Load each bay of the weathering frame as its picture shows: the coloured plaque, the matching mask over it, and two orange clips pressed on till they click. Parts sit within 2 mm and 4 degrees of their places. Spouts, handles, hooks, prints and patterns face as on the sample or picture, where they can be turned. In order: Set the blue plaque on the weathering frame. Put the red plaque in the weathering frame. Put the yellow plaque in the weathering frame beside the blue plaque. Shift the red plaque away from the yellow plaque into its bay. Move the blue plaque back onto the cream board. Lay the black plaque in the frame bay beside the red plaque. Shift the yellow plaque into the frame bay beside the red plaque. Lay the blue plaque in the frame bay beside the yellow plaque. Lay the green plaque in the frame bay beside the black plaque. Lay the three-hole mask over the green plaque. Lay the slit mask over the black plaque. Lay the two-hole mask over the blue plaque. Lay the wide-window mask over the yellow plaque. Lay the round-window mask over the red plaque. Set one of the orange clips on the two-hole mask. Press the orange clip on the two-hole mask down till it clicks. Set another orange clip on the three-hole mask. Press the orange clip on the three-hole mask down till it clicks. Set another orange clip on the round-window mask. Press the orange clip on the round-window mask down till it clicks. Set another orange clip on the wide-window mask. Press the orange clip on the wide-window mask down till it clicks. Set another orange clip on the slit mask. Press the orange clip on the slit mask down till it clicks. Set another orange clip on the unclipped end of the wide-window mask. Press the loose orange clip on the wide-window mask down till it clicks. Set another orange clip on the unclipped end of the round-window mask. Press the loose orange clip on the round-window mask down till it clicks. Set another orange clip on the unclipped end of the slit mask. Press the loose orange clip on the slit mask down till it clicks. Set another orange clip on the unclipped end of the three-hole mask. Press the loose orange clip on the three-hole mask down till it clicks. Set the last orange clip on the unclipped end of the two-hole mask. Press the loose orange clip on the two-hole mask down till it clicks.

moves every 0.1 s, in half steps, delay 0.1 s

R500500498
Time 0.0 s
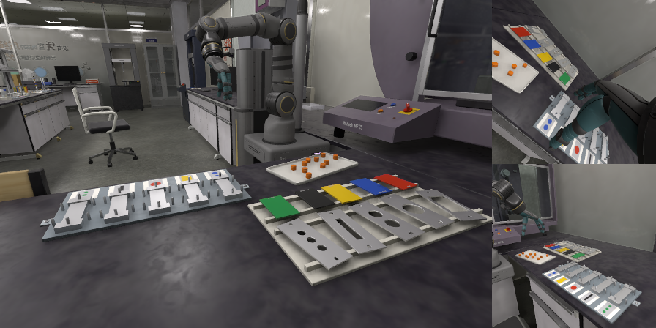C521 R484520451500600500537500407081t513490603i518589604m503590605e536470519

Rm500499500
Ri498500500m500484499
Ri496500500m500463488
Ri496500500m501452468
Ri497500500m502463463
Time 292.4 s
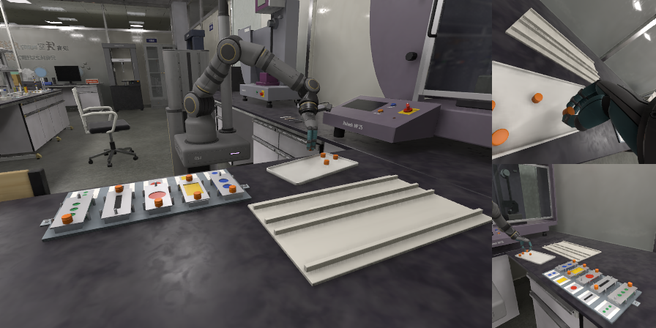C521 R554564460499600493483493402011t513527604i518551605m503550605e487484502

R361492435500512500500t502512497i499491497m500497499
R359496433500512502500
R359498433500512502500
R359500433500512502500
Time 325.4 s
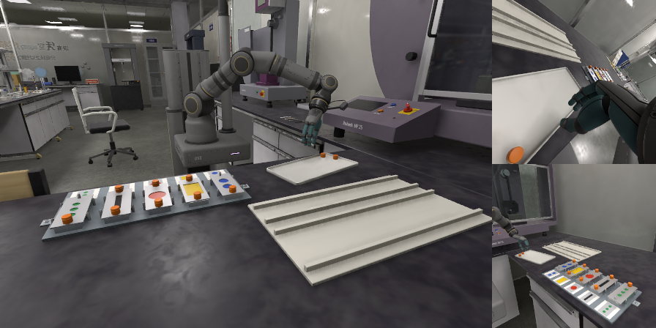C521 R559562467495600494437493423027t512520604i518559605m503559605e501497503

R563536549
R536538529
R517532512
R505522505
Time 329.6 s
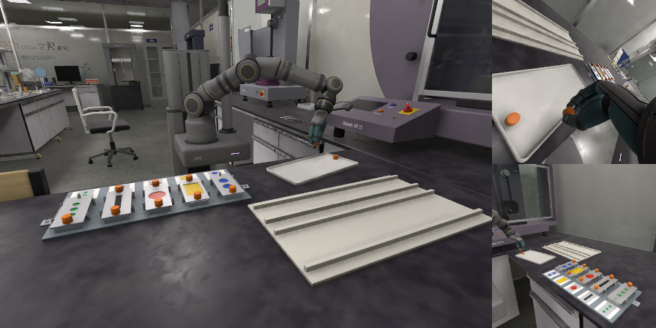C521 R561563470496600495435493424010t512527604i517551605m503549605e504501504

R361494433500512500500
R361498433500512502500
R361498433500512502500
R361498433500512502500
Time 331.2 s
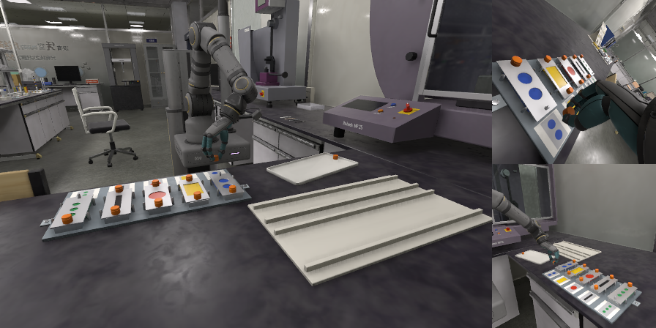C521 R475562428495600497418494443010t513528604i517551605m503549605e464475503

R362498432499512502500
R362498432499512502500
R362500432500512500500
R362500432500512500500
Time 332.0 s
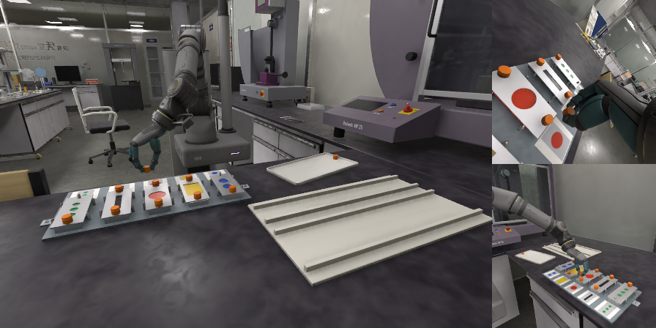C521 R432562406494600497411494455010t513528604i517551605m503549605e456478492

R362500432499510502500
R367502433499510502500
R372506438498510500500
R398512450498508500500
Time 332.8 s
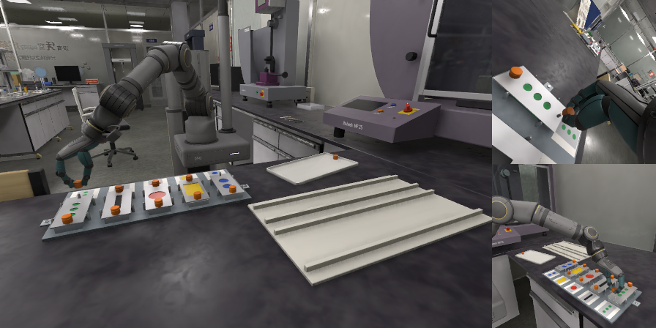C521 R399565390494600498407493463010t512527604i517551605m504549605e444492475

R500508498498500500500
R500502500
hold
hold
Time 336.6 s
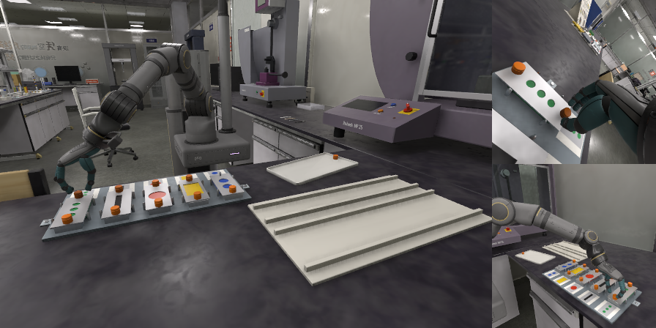C521 R400568390494600498407494463025t512521604i517558606m503558605e444494474

R520504506
R506512501
R500518500
R500520500
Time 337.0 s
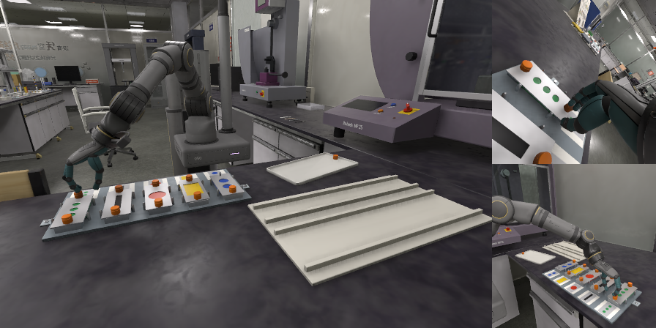C521 R404568391493600497407493464024t512521604i517558605m503558605e446492475

R500524500
R500526500
Ri501501500
R500510502m500502501
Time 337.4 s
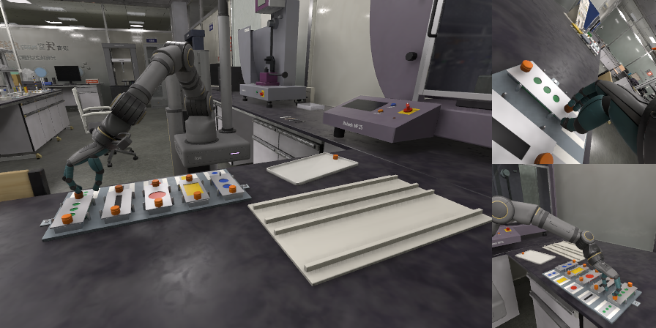C521 R404569391492600496407491464023t512521604i517557605m503557604e446492475

R498496500i501502501m500503502
R485494495
R469496489e490510492
R469500489i500501500m500502501
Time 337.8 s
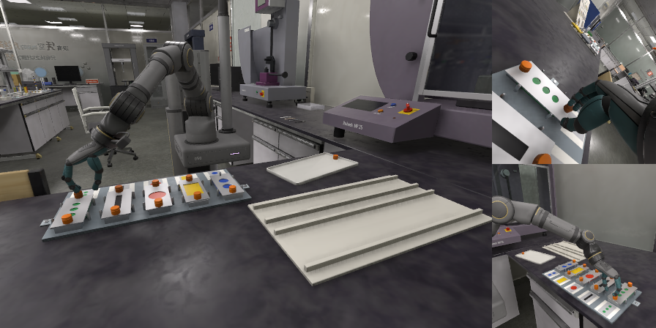C521 R403568391493600497407492464025t512521604i518558606m503558605e446492475

R478506493
R491516496m500500499
R498522499i500499500m500499499
R500520500
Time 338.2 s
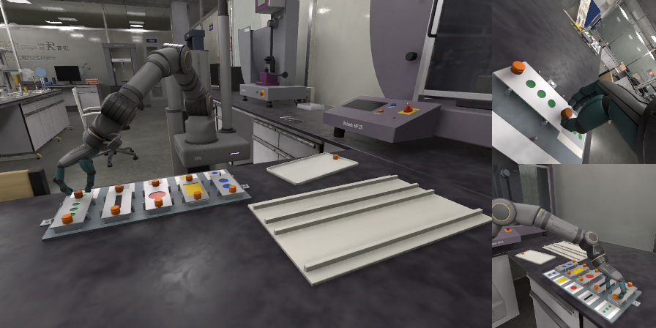C521 R399569390493600497407493464025t512521604i518559605m503559605e445494473

hold
hold
hold
hold
hold
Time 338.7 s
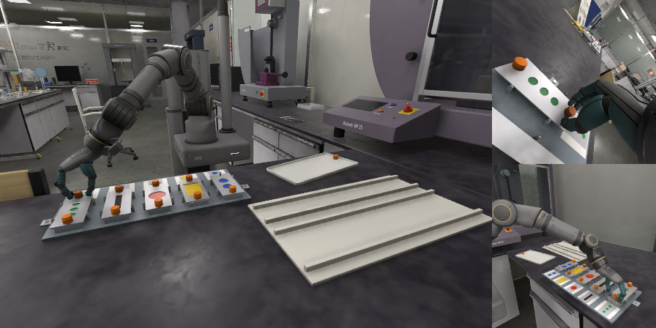C521 R399572390493600497407493464025t512521604i518558605m503559605e445495473

Rt501501500i500497500m500498500
Rt501504500i500494500m500495500
hold
Ri500494500m500495500
Rt500503500i500499499m500495500
Ri499500499m500495500
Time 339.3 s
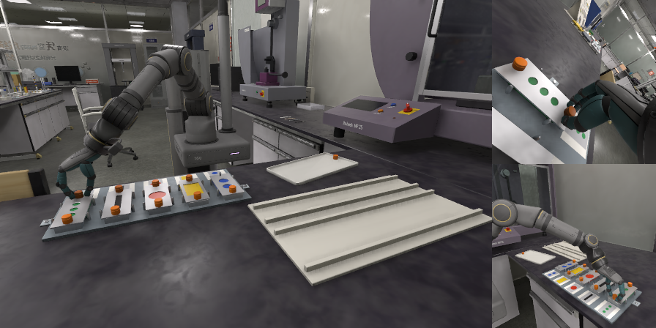C521 R399572390493600497407493464016t513524604i518553606m504554605e445495473

Rt500503500m500497500
Rt500503500m500501500
Rt499500500i500499500m500499500
Rt500505499i500495499m500497499
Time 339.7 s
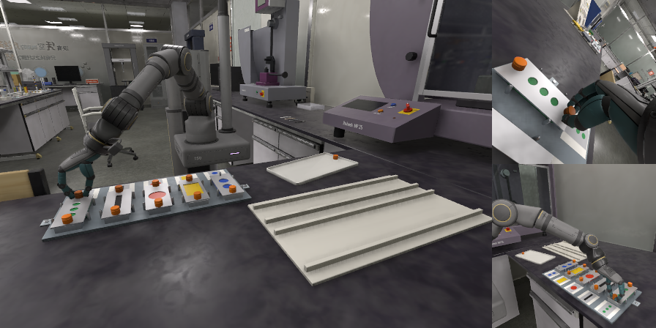C521 R399572390493600497407493464013t513527604i517554605m503551606e445495473

Rt501509497i500492498m500495498
Rt501507497i500494498
Rt501508497i500494498
R500496500
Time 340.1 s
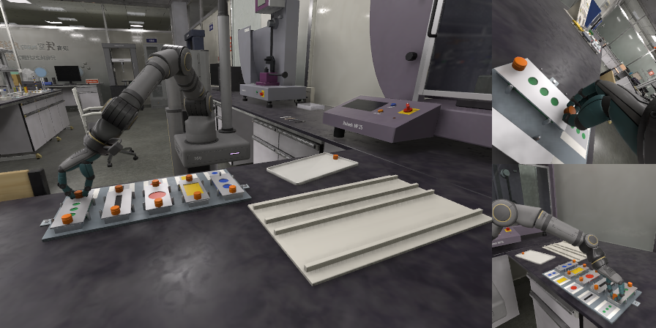C521 R399572390493600497407493464010t513529604i518552605m503550605e445495473

R500492500
hold
hold
hold
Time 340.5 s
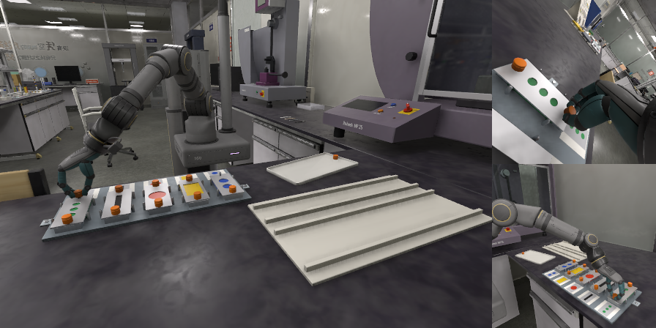C521 R399571390493600497407493464010t513529603i518552605m503550605e445495473

hold
Rt500504499i499497499m500498499
Rt500501500i500500501m500499500
Rt500499500i500501500m500501500
Rt500498500i500502500m500502500
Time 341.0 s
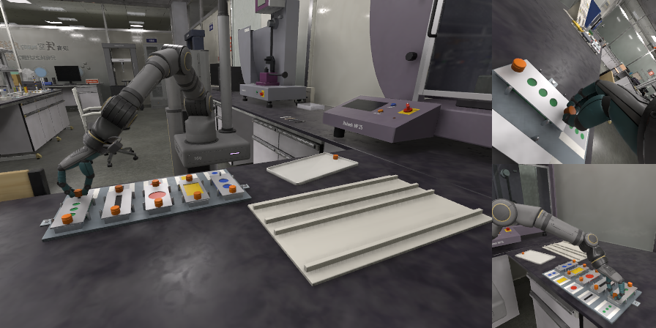C521 R399571390493600497407493464011t513528604i518553605m503550605e445495473

Rt500498500m500503500
Rt500497500i500503500m500503500
Ri500503500m500503500
Rt500497500m500505500
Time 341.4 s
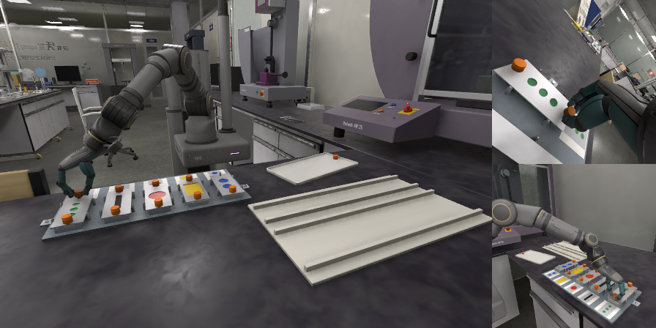C521 R399571390493600497407493464016t513526604i518555605m503553605e445495473

Rt500497500
Rt500497501
R500492500
R500478500
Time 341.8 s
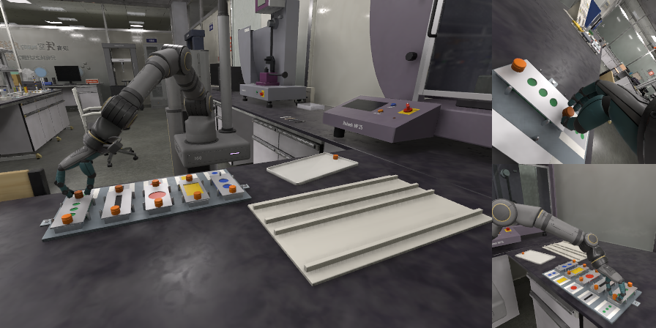C521 R399571390493600497407493464023t513522604i518557605m503558605e445495473

R511474504t500499500
R529480510i500501500
R535492510
R526500506
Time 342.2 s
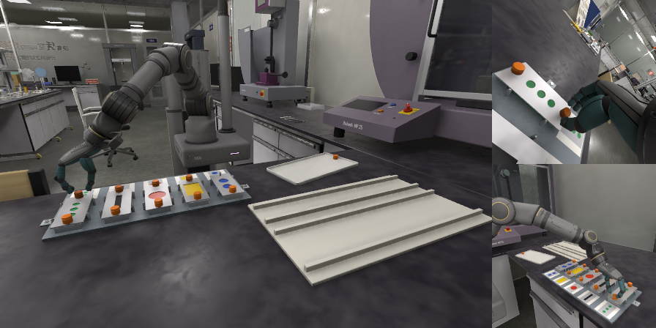C521 R401568391493600497407493464024t513521604i518558605m503558605e445493474

R511508504
R502514501
R500522500
R500526500
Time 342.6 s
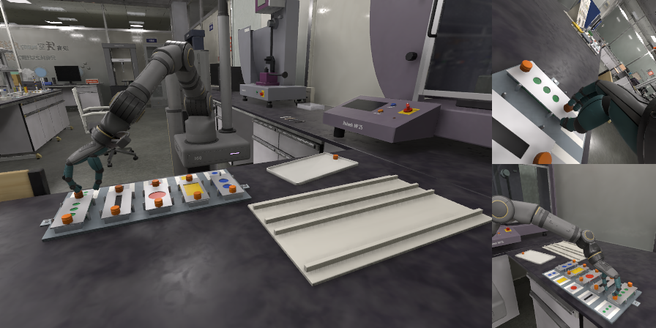C521 R404568391493600497407493464025t513521604i518558605m503558605e447492475

R500530500
R502530500m501501501
R502520500m501502502
R502502501i499501501
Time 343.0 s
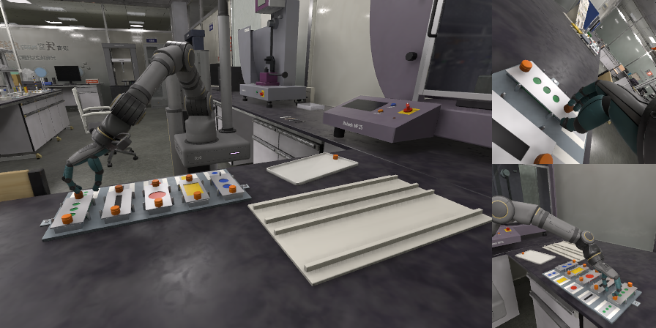C521 R403569391492600496407491464024t513521604i518557604m503557604e447492474

R493494498
R475492491i499501501m501502502
R467496489
R473502492m500502501
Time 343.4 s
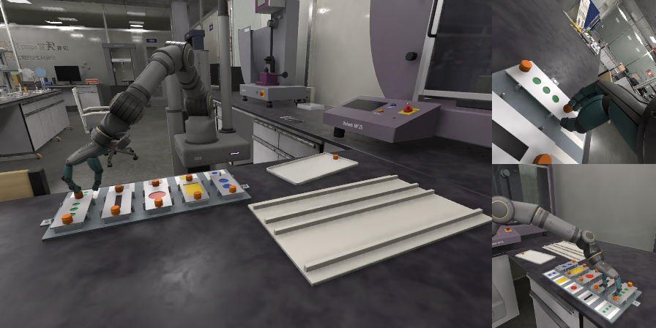C521 R403568391493600497407492464025t513521604i517558605m504558605e446493475

R486510495i501499500m499500500
R495520497m499499499
R498522499
R500516500
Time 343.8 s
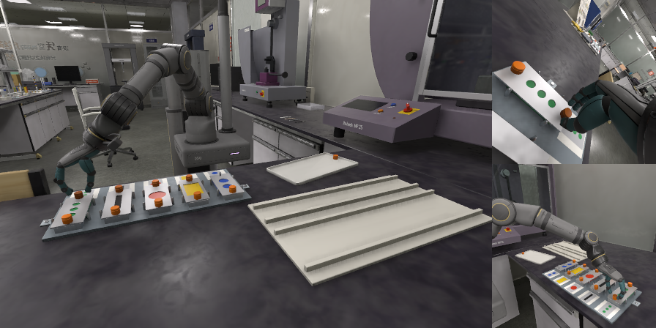C521 R399569390493600497407493464025t513521604i518558606m504559606e444494473

hold
hold
hold
hold
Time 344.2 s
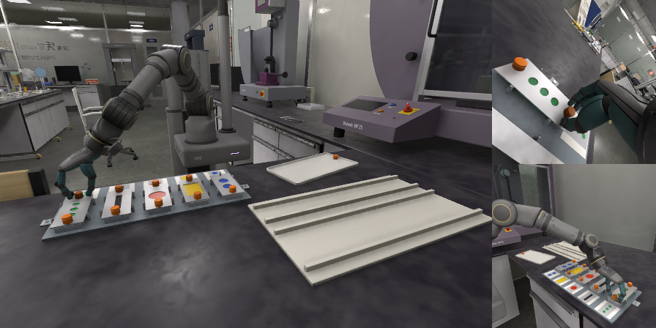C521 R399571390493600497407493464025t513521604i518558606m503558605e444495473

Rt500502500i500496500m500497500
Rt500504500i500493500m500495500
Rt500504500m500495500
Rt500504500i500494499m500495500
Rt500504500i500498499m500495500
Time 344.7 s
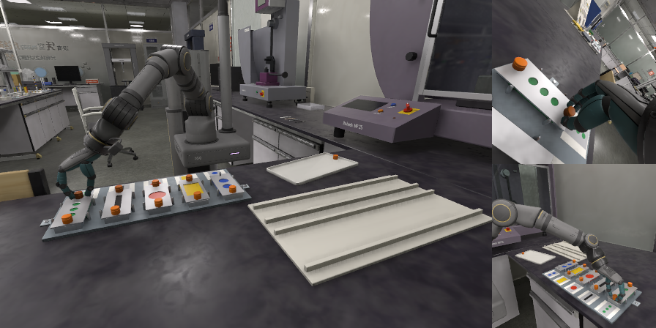C521 R399571390493600497407493464018t513524604i518553606m503554605e444495473

Rt500504500
Rt500502500i499498499m500499499
Rt500503499i499495499m500498499
Rt501509497i499491498m500496498
Rt501514495i499487496m500494497
hold
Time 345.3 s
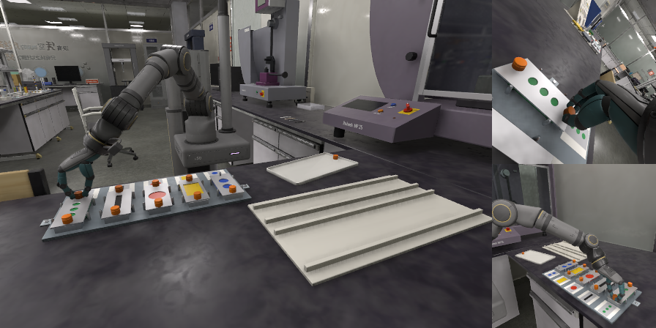C521 R399572390493600497407493464010t513529604i518551606m503551605e444495473

R500496502i499487496m501493498
R500492502m501494498
hold
Rt501513495
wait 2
Rt500507498i500494498m500497499
Rt500500501i500499500m500499500
Rt500499500i500501500m500501500
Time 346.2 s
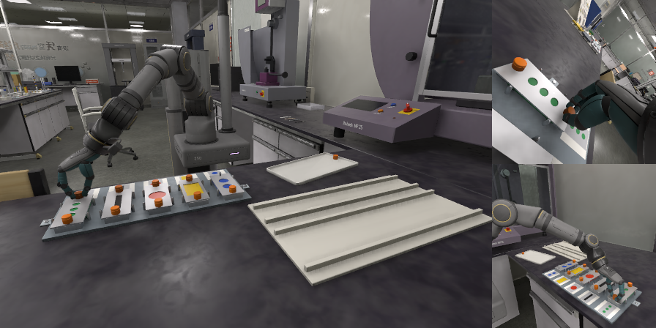C521 R399571390493600498407493464010t513528604i518551606m503551606e444495473

Rt500499500i499502500m500502500
Rt500498499m500502499
R500496500t500497499i500502499m500503499
Rt500493500i500508499m500507499
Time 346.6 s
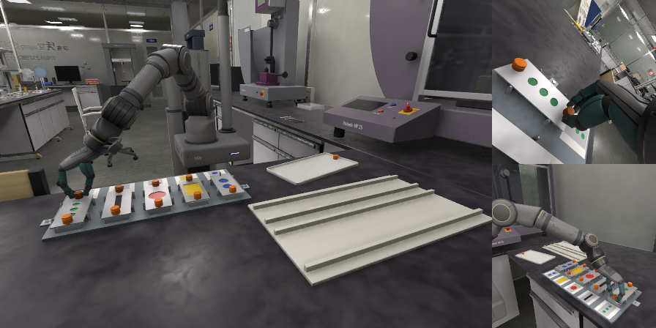C521 R399571390493600497407493464015t513526604i518554606m503553606e444495473

Ri500508499
Ri500505499m500504500
Ri500501500
R507486502500498500500i500498500
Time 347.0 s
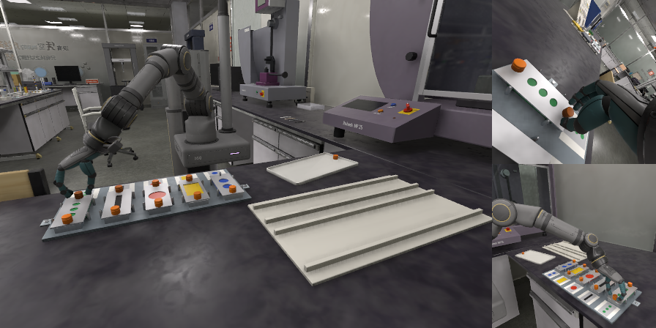C521 R399571390493600497407493464027t513520604i518561605m503559605e444495473

R516462506500496500500
R542448519500488500500
R578450535500478500500
R610466548500468500500e543432570
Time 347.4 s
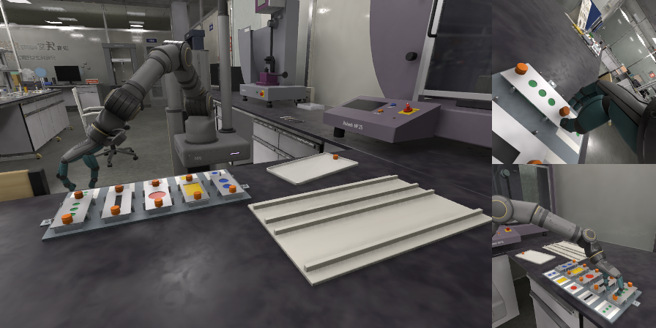C521 R403565392493600497408493461027t513520604i518559605m503559605e445492475

R629480558500464500500
R636492562500462500500
R639498564502462500500
R639500564502462500500
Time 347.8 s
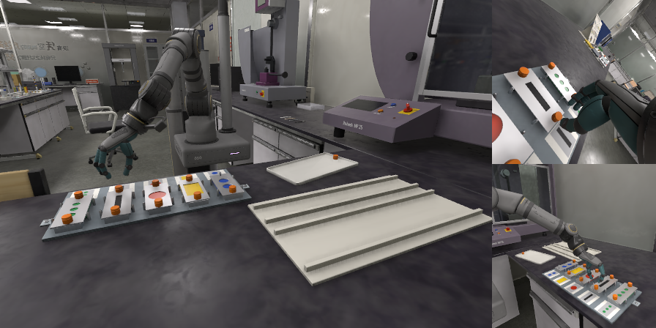C521 R423562400494600495418492444027t513520604i518559605m503559605e452481487

R639500564502460500500
R639500564502460500500
R639500564502460500500
R640500561502462500500
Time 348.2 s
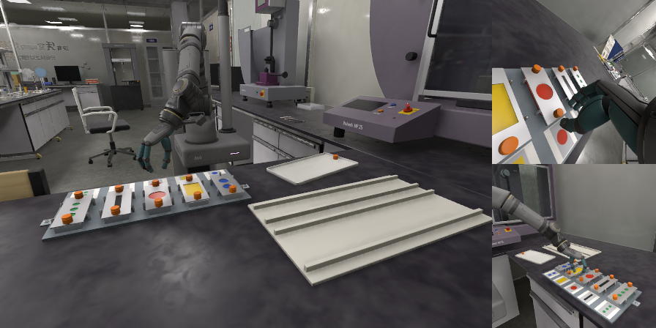C521 R444562410495600494431492428027t513520604i518559605m503559605e455475498

R638500562500462500500
R638500562500462500500
R638500562500460498500
R638500562501460498500
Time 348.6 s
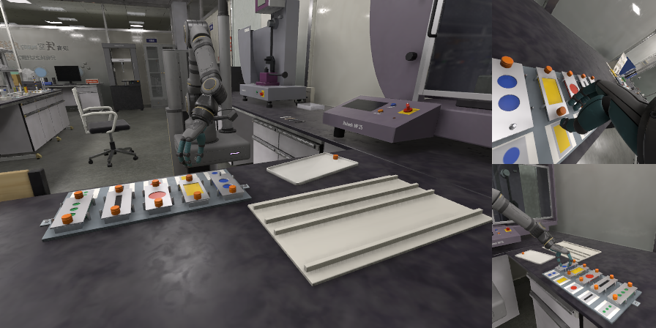C521 R467562420495600493448492415027t513520604i518559605m503559605e457472506

R638500562502460500500
R638500562502462500500
R638500562502462500500
R638500562502462500500
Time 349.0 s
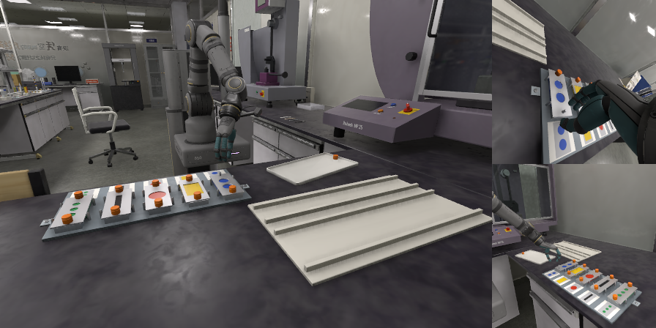C521 R489562429497600493468492406027t513520604i518559605m503559605e459472510

R638500562500460500500
R638500562500460500500
R638500562500460498500
R638500562501462498500
